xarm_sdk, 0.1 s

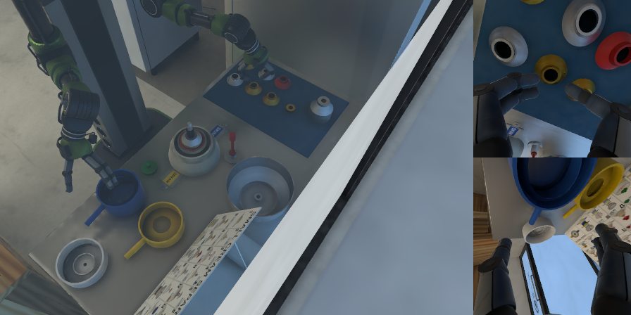R 396 -435 944, 54 -36 -76, 80 51 32, 126, tips 0 -75 146, 12 74 147, -12 74 147. L 486 271 836, 1 0 -100, 88 47 1, 36, tips 0 27 130, 12 -26 131, -12 -26 131. Base. Camera 1004 -580 1844, -31 44 -85, 81 58 1
right.set_servo_cartesian([396.5, -435.2, 943.6, 157.1, 34.0, 109.3])
right.set_gripper_position(850)
right.move_thumb(0.0, -74.9, 145.6)
right.move_index(11.5, 73.7, 146.7)
right.move_middle(-11.5, 73.7, 146.7)
left.set_servo_cartesian([485.7, 271.0, 835.7, 179.5, 0.2, 117.9])
left.set_gripper_position(243)
left.move_thumb(0.0, 27.4, 129.8)
left.move_index(11.5, -25.6, 131.0)
left.move_middle(-11.5, -26.2, 131.0)
base.move(0.0, 0.0, 0.0)

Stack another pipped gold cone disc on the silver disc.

right.set_servo_cartesian([396.4, -435.5, 943.5, 157.1, 34.0, 109.3])
right.move_thumb(0.0, -74.8, 145.6)
right.move_index(11.5, 73.6, 146.8)
right.move_middle(-11.5, 73.6, 146.8)
left.set_servo_cartesian([485.7, 270.4, 831.3, 179.5, 0.2, 117.9])
left.set_gripper_position(241)
left.move_index(11.5, -25.6, 130.9)
base.move(-0.1, -0.1, 0.0)
